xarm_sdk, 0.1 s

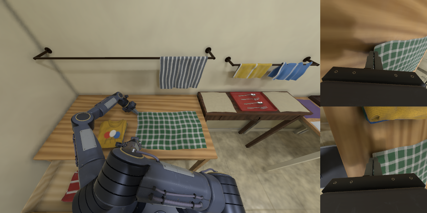R 335 175 849, 37 13 -92, 93 -6 37, 2. L 633 207 846, 0 -53 -85, 0 -85 53, 2. Base. Head 0 49. Camera 51 3 1597, 66 0 -75, 0 -100 0
right.set_servo_cartesian([335.3, 175.0, 848.9, 158.0, -8.0, 89.8])
right.set_gripper_position(15)
left.set_servo_cartesian([632.6, 207.4, 846.4, 148.0, 0.2, -0.1])
left.set_gripper_position(13)
base.move(0.0, 0.0, 0.0)
head.move(0.0, 48.8)

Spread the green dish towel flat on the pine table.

right.set_servo_cartesian([334.1, 175.1, 849.1, 157.6, -8.0, 89.9])
right.set_gripper_position(154)
left.set_servo_cartesian([632.6, 208.2, 847.2, 148.0, -0.2, -0.1])
left.set_gripper_position(152)
base.move(-0.1, 0.0, 0.0)
head.move(-0.1, 48.7)
